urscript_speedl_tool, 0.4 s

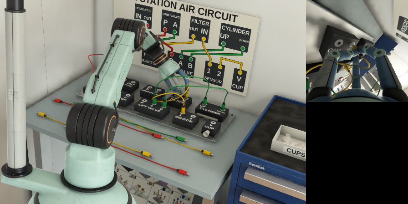R 181 860 1629, 64 72 -26, 66 -69 -30, 2, tips 0 -5 141, 11 2 144, -10 2 144. Base. Camera 934, 3 49 87, 100 -6 0

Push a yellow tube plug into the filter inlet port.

speedl(in_tool([0.001, -0.007, 0.005, 0.00, 0.00, 0.00]), a=5)
rq_move(235)
set_thumb([0.000, 0.000, 0.000])
set_index([0.000, 0.000, 0.000])
set_middle([0.000, 0.000, 0.000])
set_base([0.000, 0.000, 0.000])
